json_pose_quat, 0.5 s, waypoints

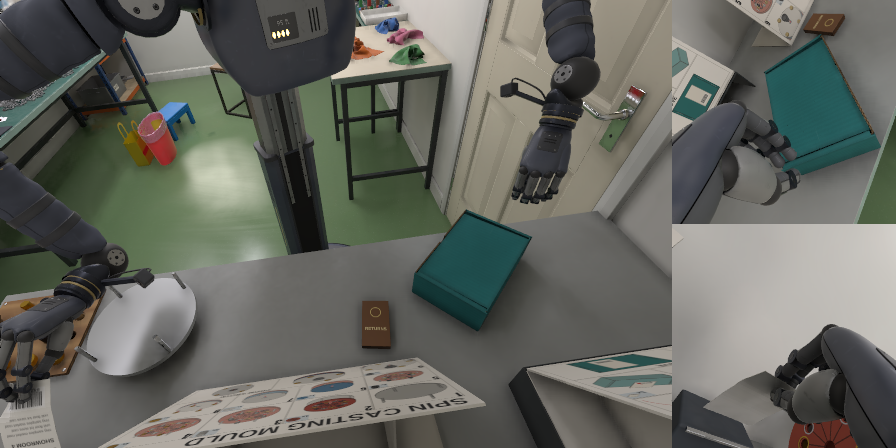R 359 -598 177, 69 -52 -51, 42 -30 86, 0, tips 15 42 124, 21 52 125, 4 55 125, -12 52 121, -28 51 110. L 454 311 158, -3 5 -100, -48 87 5, 8, tips 15 -36 124, 21 -59 125, 4 -59 125, -13 -59 122, -28 -61 109. Base. Camera 733 -257 634, -63 30 -71, 50 86 -9
{"right": {"position": [0.359, -0.598, 0.177], "rotation": [0.442, 0.777, 0.391, 0.218], "gripper": 0.000, "thumb": [0.015, 0.042, 0.124], "index": [0.021, 0.052, 0.125], "middle": [0.004, 0.055, 0.125], "ring": [-0.012, 0.052, 0.121], "little": [-0.028, 0.051, 0.110]}, "left": {"position": [0.454, 0.311, 0.158], "rotation": [0.007, 0.250, -0.968, -0.026], "gripper": 0.008, "thumb": [0.015, -0.036, 0.124], "index": [0.021, -0.059, 0.125], "middle": [0.004, -0.059, 0.125], "ring": [-0.013, -0.059, 0.122], "little": [-0.028, -0.061, 0.109]}, "base": [0.000, 0.000, 0.000]}

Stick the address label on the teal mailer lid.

{"right": {"position": [0.326, -0.494, 0.205], "rotation": [0.433, 0.741, 0.449, 0.250], "thumb": [0.016, 0.053, 0.119], "index": [0.020, 0.044, 0.122], "middle": [0.004, 0.052, 0.123]}, "left": {"position": [0.454, 0.312, 0.158], "thumb": [0.015, -0.035, 0.125]}}
